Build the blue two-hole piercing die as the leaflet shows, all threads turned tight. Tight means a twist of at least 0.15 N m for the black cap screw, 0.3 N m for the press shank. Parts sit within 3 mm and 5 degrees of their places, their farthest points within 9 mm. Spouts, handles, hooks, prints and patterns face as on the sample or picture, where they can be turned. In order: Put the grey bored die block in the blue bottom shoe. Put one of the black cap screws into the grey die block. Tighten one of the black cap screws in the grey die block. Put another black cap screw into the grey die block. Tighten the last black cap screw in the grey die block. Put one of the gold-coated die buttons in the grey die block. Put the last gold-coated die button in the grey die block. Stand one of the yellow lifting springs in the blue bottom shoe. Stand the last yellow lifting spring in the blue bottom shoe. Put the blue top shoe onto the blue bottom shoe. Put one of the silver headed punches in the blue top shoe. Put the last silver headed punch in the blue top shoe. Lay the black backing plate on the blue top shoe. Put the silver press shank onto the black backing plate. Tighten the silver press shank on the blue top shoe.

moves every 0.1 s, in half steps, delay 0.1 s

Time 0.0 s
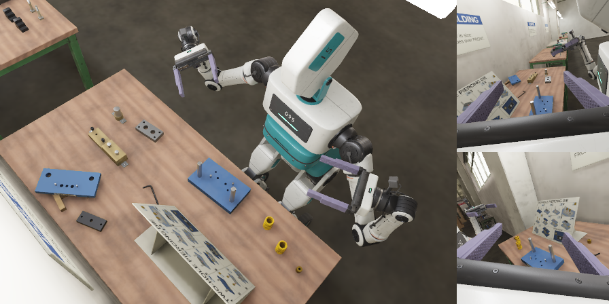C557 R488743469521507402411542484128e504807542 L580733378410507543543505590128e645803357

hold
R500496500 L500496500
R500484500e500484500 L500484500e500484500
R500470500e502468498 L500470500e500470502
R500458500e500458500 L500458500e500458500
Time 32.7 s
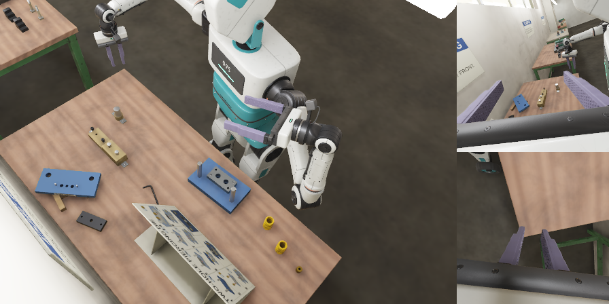C557 R390798547501600500410501455035e445726597 L519698407409515540542522588128e585762375

B500500576
B500500574
B500500570
B500500566
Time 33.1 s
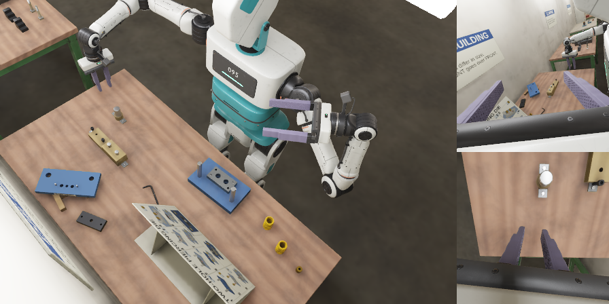C557 R383798510500600500423500436035e425726572 L541698404403515517520522595128e613762389

B500500562
B500500557
B500500552
R500500502 L498500500 B500500547
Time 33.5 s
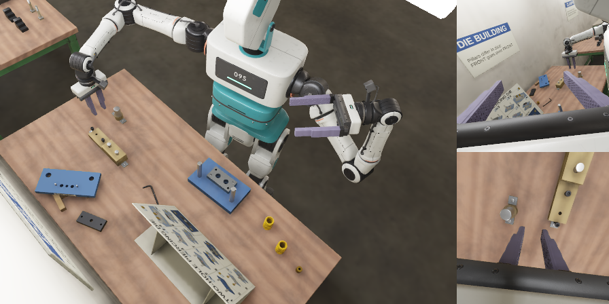C557 R384798479500600500437500422035e413726548 L559698406401515498502522598128e632762404

B500500542
B500500537
B500500531
B500500524
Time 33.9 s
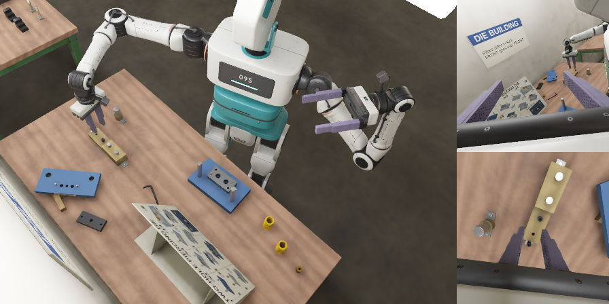C557 R387798460500600500447500415035e407726531 L570698408402515486490522597128e644762417

R498500502 B500500517
R497500504 L498500500 B500500511
B500500505
hold
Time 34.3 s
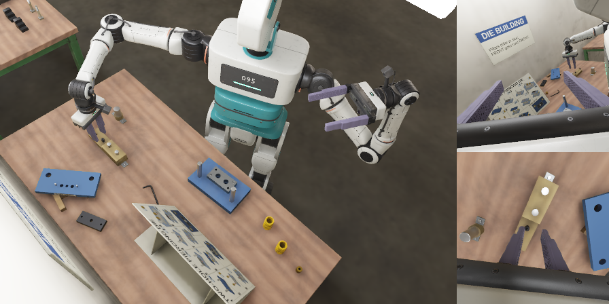C557 R390798450500600500453500412035e406726523 L576698410403515480483522596128e648762423

hold
R499512506500502500500
R498528514500504500500
R498546522500504500500
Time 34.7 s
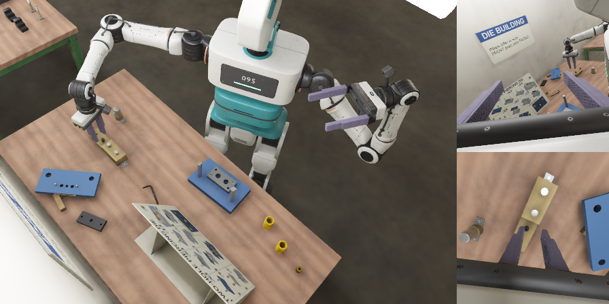C557 R390798450500600500453500412035e406726523 L576698410403515479483522596128e648762423

R498556524500504500500
R497548516
R499532506
R500516500
